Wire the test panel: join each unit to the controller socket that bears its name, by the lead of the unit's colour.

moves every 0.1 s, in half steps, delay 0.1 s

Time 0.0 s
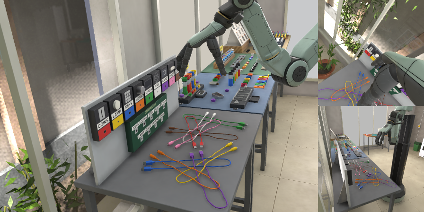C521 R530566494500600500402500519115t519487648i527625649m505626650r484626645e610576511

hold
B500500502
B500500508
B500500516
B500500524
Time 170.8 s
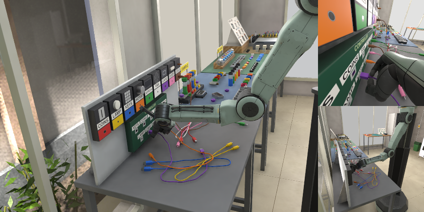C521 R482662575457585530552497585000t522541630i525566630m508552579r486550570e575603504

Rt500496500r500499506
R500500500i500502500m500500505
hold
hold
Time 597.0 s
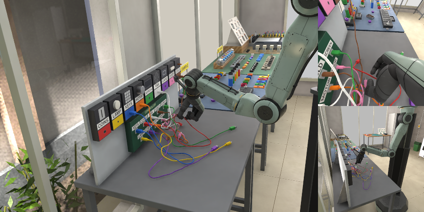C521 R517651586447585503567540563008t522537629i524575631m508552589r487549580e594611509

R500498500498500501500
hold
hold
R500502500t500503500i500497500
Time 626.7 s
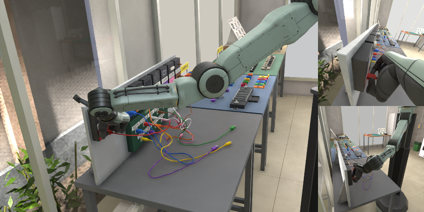C521 R441621501463589527554497584001t519543628i524572632m508554576r487551567e532567474

hold
hold
R483500504
R487500503t507525484i507471479
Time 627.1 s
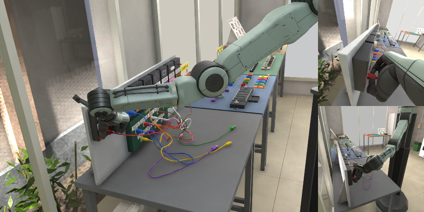C521 R441621501463589527554497584001t519543628i524572632m508554576r487551567e532567474

R493500504t507522487i506474483m500500499r500501499
R500502503t506518490i505478486m500501498
R503502503t505514493i504482489r500501498
R505502503t505510495i503486492r500500499
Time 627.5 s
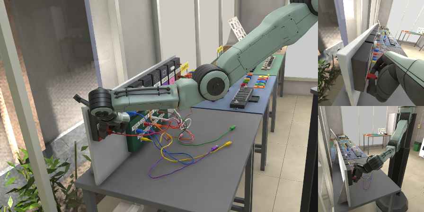C521 R441621501462589527554497584002t519542628i524571632m508555574r487553566e534570474

R507500502500500500500t504509496i502488493m500499501
R504500502t503508496i502489494r500500501
Ri502491495
Rt502508497
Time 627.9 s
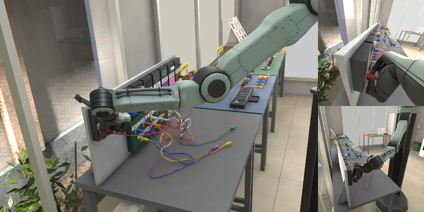C521 R441621501462589527553497584003t520540628i524570632m508554575r487552566e534571474

Rt502505498i501495497
Rt500502499i500498499
Rt499500500i499500500
Rt500499500i500501500
Ri500501500
Rt500499500i500501500
Rt500497500i500503500
Rt501493500i499508499m500499504r500498503
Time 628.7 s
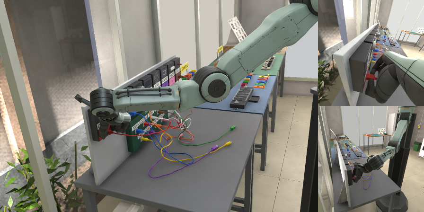C521 R442621501462589527554497584007t520537628i524572632m508554575r487553567e535571474

Ri499506499m500498508r500498506
Rt501499500m500498509r500499506
Rt501502500m500499508r500499507
Rt501503500m500501506r500499506
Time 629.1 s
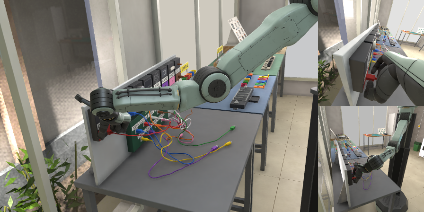C521 R442621501462589527554497584013t521533628i523578631m508551585r487550574e535571474

Rm500501504r500498505
R503498497500498500500r500499503
R507494496497496500500
R516486492496492498500r500500501
